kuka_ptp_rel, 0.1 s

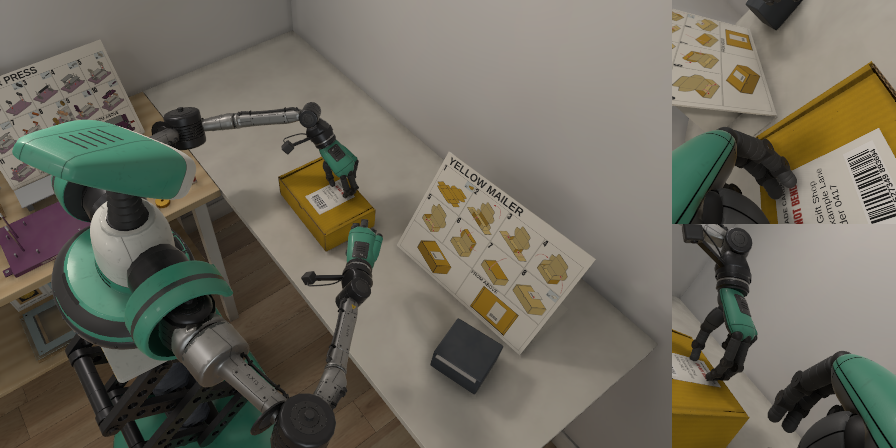R joints 83 83 -93 125 17 1 61, 499 -156 952, 46 45 -77, 55 54 64, 19, tips 15 29 125, 23 64 126, 7 63 125, -10 40 66, -21 39 59. L joints 76 30 -63 75 90 -68 -47, 592 55 890, 9 0 -100, -16 99 -2, 38, tips 19 -21 124, 24 -74 125, 6 -73 125, -10 -41 61, -21 -40 55. Torso joints 222. Base. Camera -11 -788 2061, 35 50 -79, 82 -58 -1

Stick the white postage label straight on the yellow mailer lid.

R: GRIP(19.5)
L: GRIP(36.9)
L: SET_little({little_x -0.5, little_y -0.2, little_z 1.2})
